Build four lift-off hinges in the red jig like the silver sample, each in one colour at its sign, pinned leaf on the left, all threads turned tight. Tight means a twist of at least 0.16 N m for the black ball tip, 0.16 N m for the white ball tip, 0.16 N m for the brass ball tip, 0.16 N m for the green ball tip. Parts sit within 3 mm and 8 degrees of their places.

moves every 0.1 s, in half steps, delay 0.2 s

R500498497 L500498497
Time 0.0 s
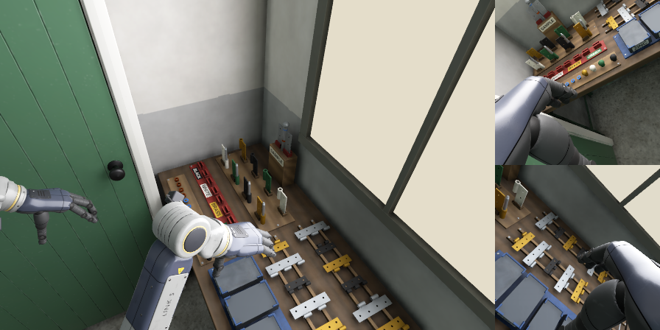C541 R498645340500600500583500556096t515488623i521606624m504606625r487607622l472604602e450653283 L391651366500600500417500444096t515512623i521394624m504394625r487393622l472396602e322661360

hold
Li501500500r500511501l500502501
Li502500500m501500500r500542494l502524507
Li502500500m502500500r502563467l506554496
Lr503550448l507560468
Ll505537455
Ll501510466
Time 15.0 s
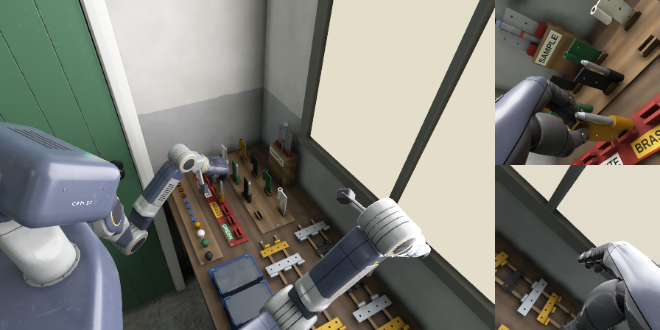C541 R577645338500600500584500554096t515488623i521606624m504606625r487607622l472604602e522660315 L476691448490594533409504459000t515460624i523446625m506448626r490458556l478458551e409694390

Lt500482492i499509496r500499500
hold
hold
L499494494
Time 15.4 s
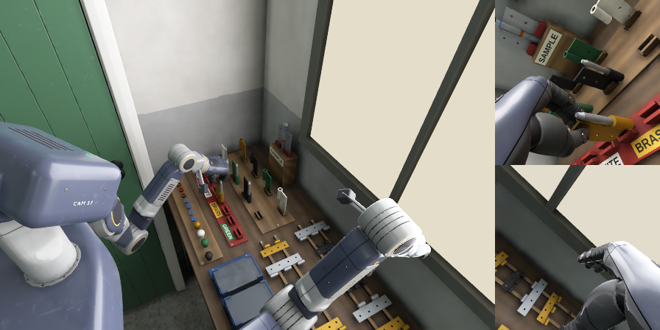C541 R577645338500600500584500554096t515488623i521606624m504606625r487607622l472604602e522660315 L477691448490594533409504459000t515461624i524446625m506448626r490457556l478458551e409694390

hold
L500496497
hold
hold
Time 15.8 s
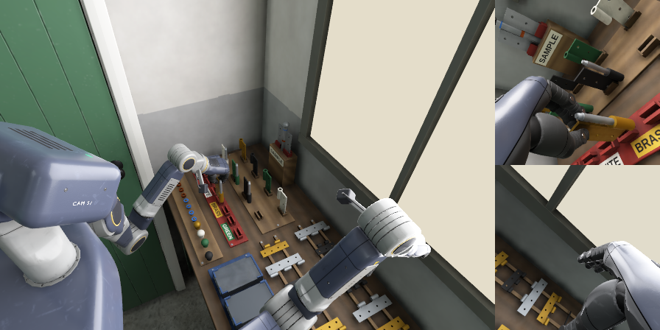C541 R577645338500600500584500554096t515488623i521606624m504606625r487607622l472604602e522660315 L477691448490594533409504459000t515461624i524446625m506448626r490457556l478458551e409694390

L501498496500502500500
L501500496500506500500
L504504495500508500500
L504506495500510500500
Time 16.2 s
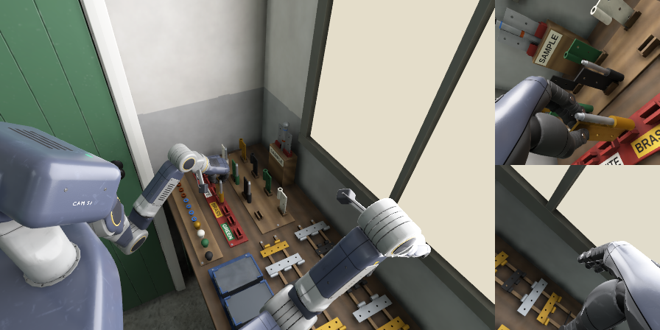C541 R577645338500600500584500554096t515488623i521606624m504606625r487607622l472604602e522660315 L477691448490594533408504460000t515461624i524446625m506448626r490457556l478458551e409694390

L502512494
L500518497
L497524500498500499500
L496526502497500498500
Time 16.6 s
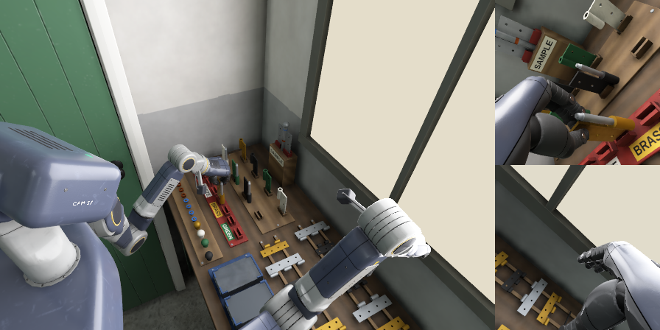C541 R577645339500600500584500554096t515488623i521606624m504606625r487607622l472604602e522660315 L478694447492594533406504465000t515461624i524447625m506448626r490457556l478458551e409695388

L496522502497500498500
L497514500497500498500
hold
L497500498
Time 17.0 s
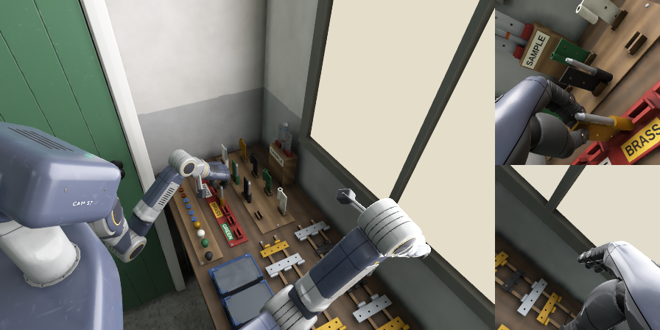C541 R577645338500600500584500554096t515488623i521606624m504606625r487607622l472604602e522660315 L477700448493595531406505465000t515461624i524447625m506448626r490457556l478458551e409696384

hold
L498498499
L498500499t500486495i498506498m500508496
Lt500495499i499502500m500503499
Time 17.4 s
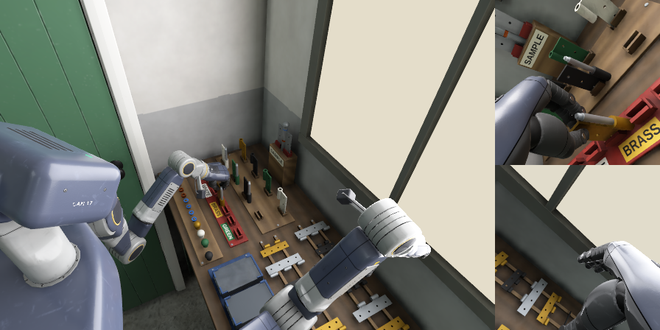C541 R577645338500600500584500554096t515488623i521606624m504606625r487607622l472604602e522660315 L477700448494595531406505465000t515461624i524447625m506448626r490457556l478458551e409697384

Lt500501500i500499500m500499500
Lt500502500i501498500m499498500
Lt500503500i501497500m500497500
Lt500504500i500496500m500496500
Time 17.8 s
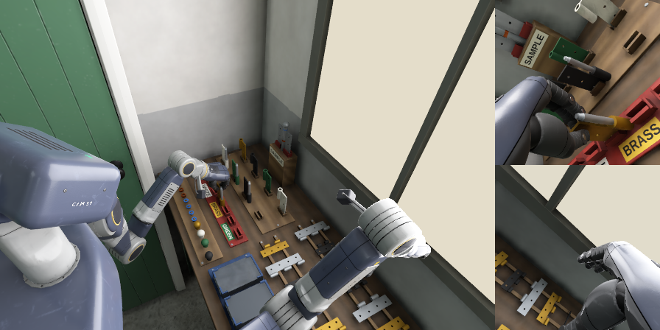C541 R577645338500600500584500554096t515488623i521606624m504606625r487607622l472604602e522660315 L477700448493595531406505465003t515463624i524444625m505446626r490457556l478458551e409697384

Lt500507500i500492500m500490500r500501502l500501504
Lr500502506l500501503
Lm501494499r500501504l501502506
Ll500500503
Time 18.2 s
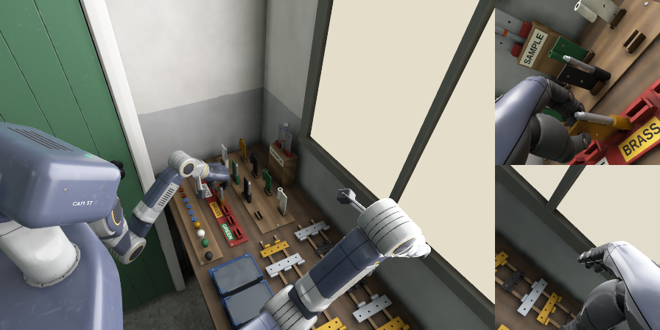C541 R577645338500600500584500554096t515488623i521606624m504606625r487607622l472604602e522660315 L477700448493595530406505465017t515469624i524437625m505437626r490459559l478459553e409697384

Lt500501500r500500502l500500503
Ll500500502
Lr500500502
Lr500500502
Lr500500502l501500501
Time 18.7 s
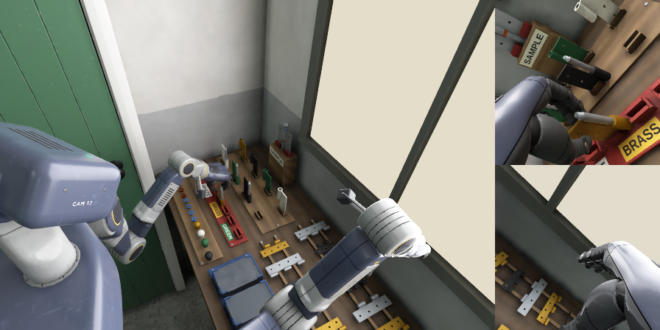C541 R577645338500600500584500554096t515488623i521606624m504606625r487607622l472604602e522660315 L477700448493595531406505465020t515471624i524436625m507435625r490459564l478460558e409697384

L498496499r500500502
L498486499
L500472500r500501501l500501501
L504454505r500501501
L508446513
L517458538502498501500
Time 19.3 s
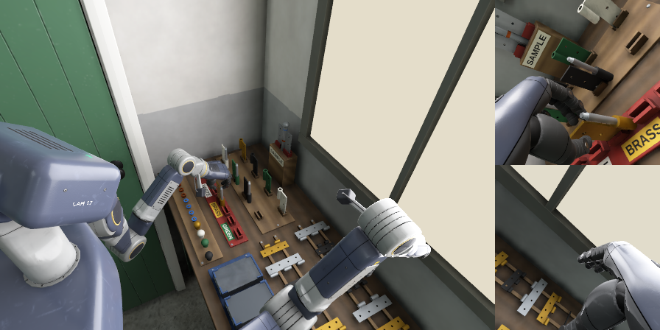C541 R577645338500600500584500554096t515488623i521606624m504606625r487607622l472604602e522660315 L477696448493595530406505465020t515471624i524436625m507435625r490459565l479461560e409694389

L527476563502496501500
L535492579502494501500e517458560
L539498585504494501500e521458556
L537500583504496501500
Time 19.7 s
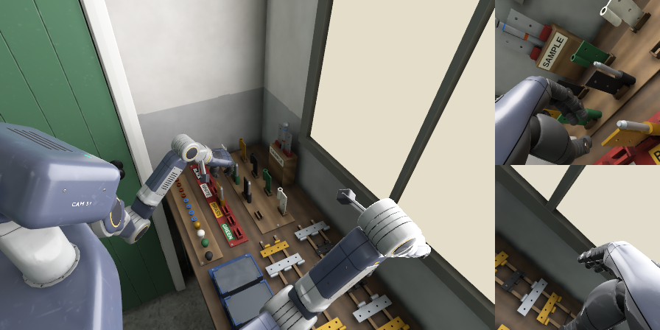C541 R577645338500600500584500554096t515488623i521606624m504606625r487607622l472604602e522660315 L483689461491595531407504462020t515471624i524436625m507435625r490460566l479461560e412686403

L533500575503496500500
L525500554503496500500
L514500531
L505500514
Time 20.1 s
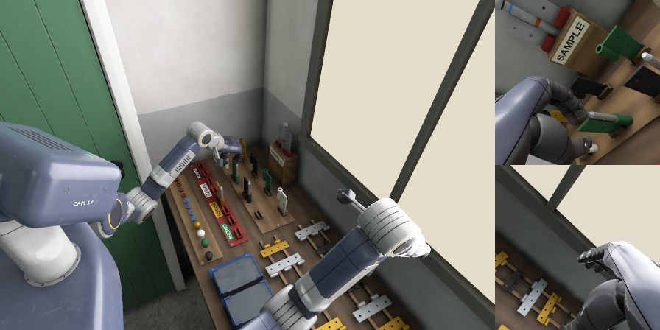C541 R577645339500600500584500554096t515488623i521606624m504606625r487607622l472604602e522660315 L489689477490594532409504460020t515471624i524436625m507435625r490460566l479461560e417678412

hold
hold
hold
L500508497
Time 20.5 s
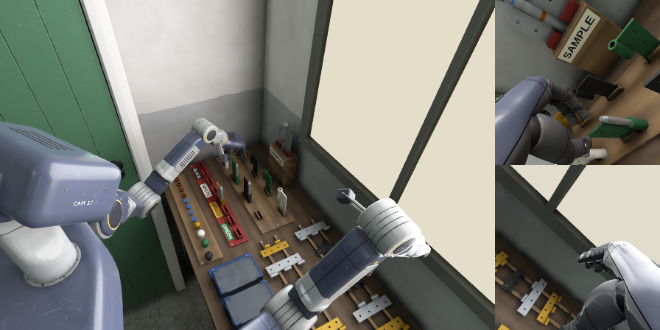C541 R577645338500600500584500554096t515488623i521606624m504606625r487607622l472604602e522660315 L491690480490594532409504459020t515471624i524436625m507435625r490460566l479461560e418678412

L500520497
L500534497502502501500
L500540497
L498536496
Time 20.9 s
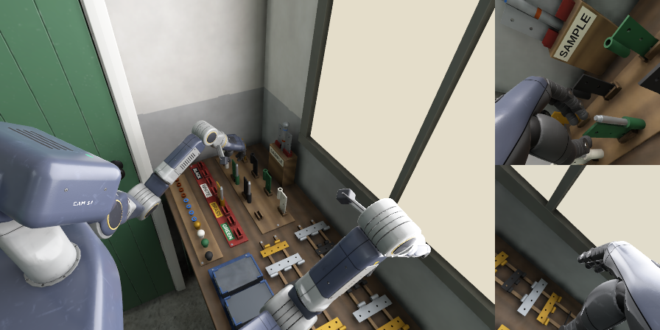C541 R577645338500600500584500554096t515488623i521606624m504606625r487607622l472604602e522660315 L491694480490594533408504460020t515471624i524436625m507435625r490460566l479461560e418680411

L498524496
L500512497
hold
hold
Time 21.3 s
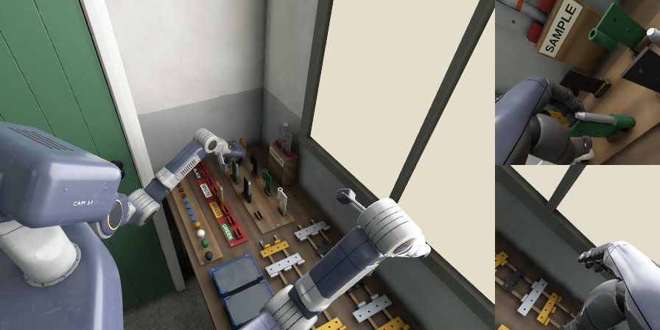C541 R577645338500600500584500554096t515488623i521606624m504606625r487607622l472604602e522660315 L491700480490594533408504460020t515471624i524436625m507435625r490460566l479461560e417682408

Lt500496500i499504500m500503500
Lt500495500m500504500
Li500505500m500504500
Lt500496500i500505500m500504500
Lt500496500i500505500m500504500
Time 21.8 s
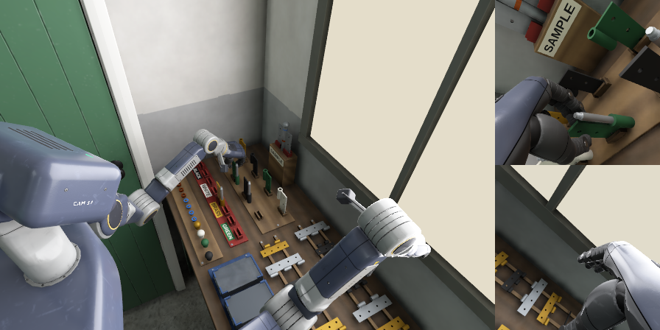C541 R577645338500600500584500554096t515488623i521606624m504606625r487607622l472604602e522660315 L491700480490594533408504460012t515467624i524440625m507439625r490460566l479461560e417682408

Lt500496500i500505500m500504500
Lt500496500i500505500m500505500
Lt500496500i500505500m500505500
Lt500501500i500500499m500505500
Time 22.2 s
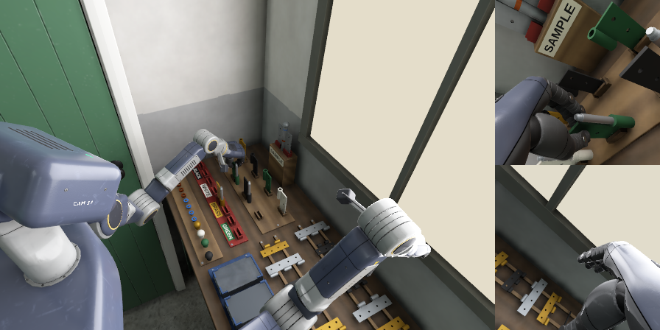C541 R577645338500600500584500554096t515488623i521606624m504606625r487607622l472604602e522660315 L491700480490594533408504460004t515463624i524445626m507443625r490460566l479461560e417682408

Lt500496499i499503499m500501500
Lt501487496i498506498m499503498r500500498l500499498
Lt502480492i498510497m499506496r500500497l501500497
Lt502479491i497511495m499508495r500500497l501499497
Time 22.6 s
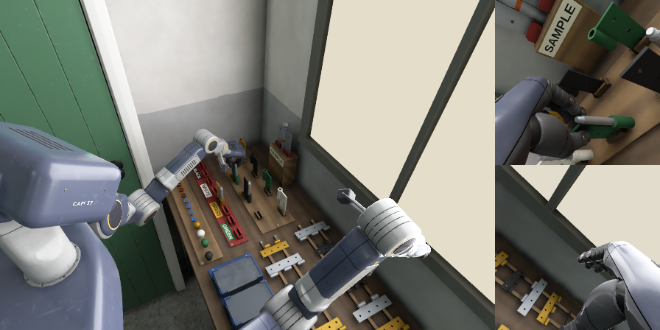C541 R577645338500600500584500554096t515488623i521606624m504606625r487607622l472604602e522660315 L491700480490594533408504460000t515462625i524446626m506446625r490460565l478461559e417682408

Lt502480492i497512495m499509495r500500497l501499497
Lr500500497
Lr500500497l500500498
Lr500500497l500500498
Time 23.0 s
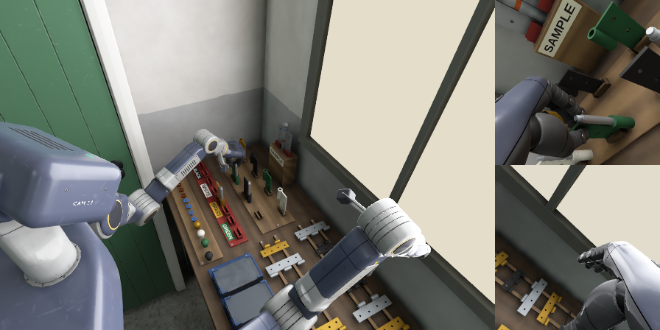C541 R577645339500600500584500554096t515488623i521606624m504606625r487607622l472604602e522660315 L491700480490594533408504460000t515461624i524447626m506447625r490460561l479460555e417682408

L498494496
L498484496r500499497l500499498
L498470499
L500452497
